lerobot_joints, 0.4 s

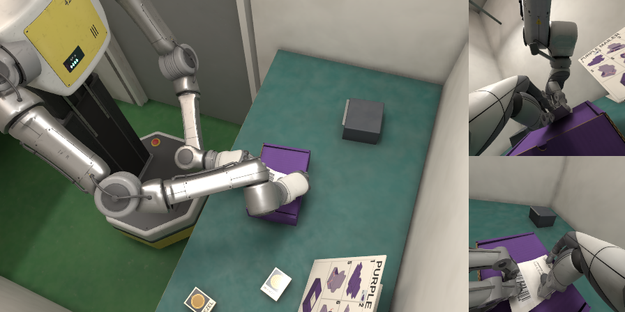R joints 53 25 -50 61 81 -51 -14, 744 -61 76, -20 23 -95, 69 72 3, 13, tips 16 30 122, 18 72 124, 7 47 80, -11 43 71. L joints 31 -2 -64 57 -69 -74 114, 667 -75 105, 81 12 -57, -55 -17 -82, 0, tips 17 -43 134, 26 -55 135, 6 -57 134, -12 -46 60. Torso joints 838. Base. Camera 918 -521 1188, -29 39 -87, 91 39 -13
{"right_j1.pos": 52.8, "right_j2.pos": 24.5, "right_j3.pos": -49.6, "right_j4.pos": 60.8, "right_j5.pos": 80.5, "right_j6.pos": -50.5, "right_j7.pos": -13.7, "right_grip.pos": 13, "right_thumb_x.pos": 16.3, "right_thumb_y.pos": 30.0, "right_thumb_z.pos": 121.9, "right_index_x.pos": 18.1, "right_index_y.pos": 71.8, "right_index_z.pos": 124.0, "right_middle_x.pos": 6.7, "right_middle_y.pos": 46.8, "right_middle_z.pos": 80.0, "right_ring_x.pos": -10.6, "right_ring_y.pos": 43.5, "right_ring_z.pos": 71.2, "left_j1.pos": 30.9, "left_j2.pos": -1.6, "left_j3.pos": -64.4, "left_j4.pos": 56.9, "left_j5.pos": -69.5, "left_j6.pos": -74.4, "left_j7.pos": 113.6, "left_grip.pos": 0, "left_thumb_x.pos": 17.4, "left_thumb_y.pos": -43.3, "left_thumb_z.pos": 133.7, "left_index_x.pos": 26.2, "left_index_y.pos": -55.2, "left_index_z.pos": 135.2, "left_middle_x.pos": 6.2, "left_middle_y.pos": -57.1, "left_middle_z.pos": 133.6, "left_ring_x.pos": -11.6, "left_ring_y.pos": -46.4, "left_ring_z.pos": 60.4, "t1.pos": 837.8, "forward.pos": 0.0, "left.pos": 0.0, "turn_left.pos": 0.0}

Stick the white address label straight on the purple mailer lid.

{"right_j1.pos": 52.7, "right_j2.pos": 23.3, "right_j3.pos": -49.4, "right_j4.pos": 58.0, "right_j5.pos": 81.1, "right_j6.pos": -49.9, "right_j7.pos": -15.8, "right_grip.pos": 14, "right_thumb_x.pos": 16.5, "right_thumb_y.pos": 29.4, "right_thumb_z.pos": 122.4, "right_index_x.pos": 18.1, "right_index_y.pos": 71.9, "right_index_z.pos": 123.9, "right_middle_x.pos": 6.6, "right_middle_y.pos": 47.4, "right_middle_z.pos": 80.4, "right_ring_x.pos": -11.4, "right_ring_y.pos": 43.4, "right_ring_z.pos": 71.3, "left_j1.pos": 31.0, "left_j2.pos": -1.7, "left_j3.pos": -64.3, "left_j4.pos": 56.5, "left_j5.pos": -69.3, "left_j6.pos": -74.2, "left_j7.pos": 113.8, "left_grip.pos": 1, "left_thumb_x.pos": 13.4, "left_thumb_y.pos": -51.4, "left_thumb_z.pos": 131.0, "left_index_x.pos": 24.8, "left_index_y.pos": -50.0, "left_index_z.pos": 133.5, "left_middle_x.pos": 5.9, "left_middle_y.pos": -53.0, "left_middle_z.pos": 131.3, "left_ring_x.pos": -11.6, "left_ring_y.pos": -46.4, "left_ring_z.pos": 60.3, "t1.pos": 837.3, "forward.pos": -0.1, "left.pos": 0.0, "turn_left.pos": 0.0}
